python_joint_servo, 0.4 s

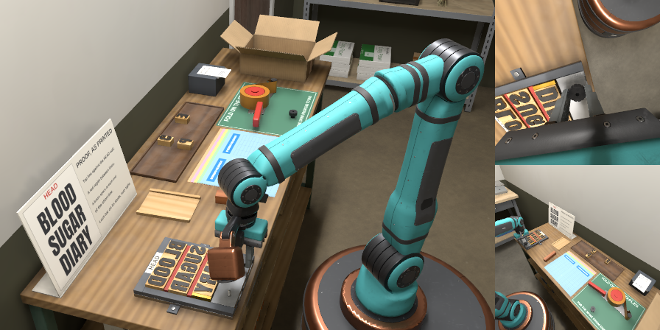R joints -18 -8 120 0 68 -45, 530 153 48, 0 0 -100, -89 46 0, 28. Camera 662 1046 942, -13 -81 -57, -99 14 2
arm.servo_j([-0.313, -0.134, 2.086, 0.002, 1.189, -0.782])
arm.gripper.move(0.028)

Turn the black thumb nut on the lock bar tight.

arm.servo_j([-0.315, -0.135, 2.088, -0.005, 1.190, 0.233])
arm.gripper.move(0.018)
